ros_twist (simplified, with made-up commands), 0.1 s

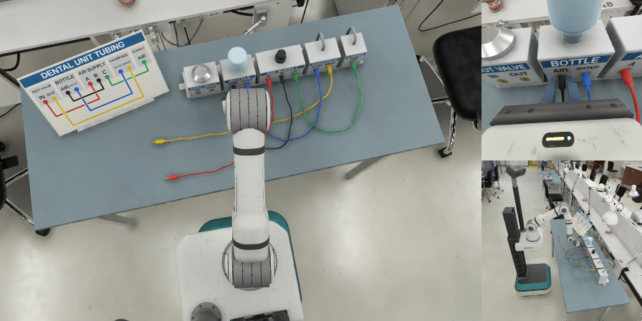R 655 -48 55, 79 4 -62, 4 -100 0, 21. Base. Camera 108 18 1367, 21 -3 -98, -16 -99 0

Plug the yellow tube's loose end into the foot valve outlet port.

twist: {linear: {x: -0.039, y: -0.004, z: 0.057}, angular: {x: 0.00, y: 0.00, z: 0.00}}
gripper: {position: 0.030}
cmd_vel: {linear: {x: 0.000, y: 0.000}, angular: {z: 0.00}}
